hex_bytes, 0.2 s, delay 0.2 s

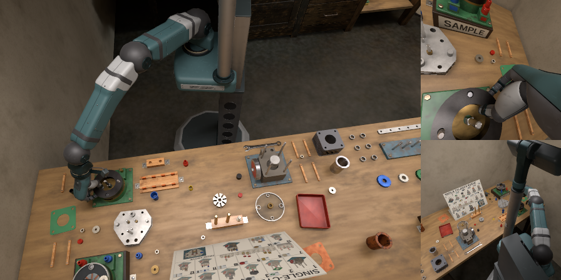R -440 944 306, 18 96 22, -56 29 -78, 11, tips 15 29 124, 15 65 124, 7 45 62. Base. Camera 1014, -1 87 49, 100 1 0

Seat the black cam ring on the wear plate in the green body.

805808839800800800FFF800800800800800800800800800800800800
